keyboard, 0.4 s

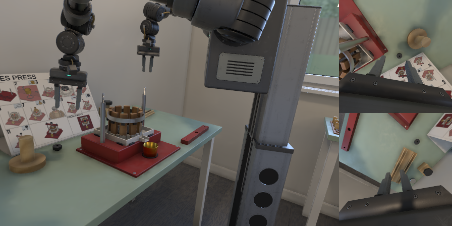R -108 117 1222, 0 100 0, -96 0 -29, 25. L -334 219 770, -7 100 -2, -97 -7 -25, 54. Base. Camera 1174, 2 27 96, 100 -9 0

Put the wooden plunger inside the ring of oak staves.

L> a73 f39 s62 i1 l3
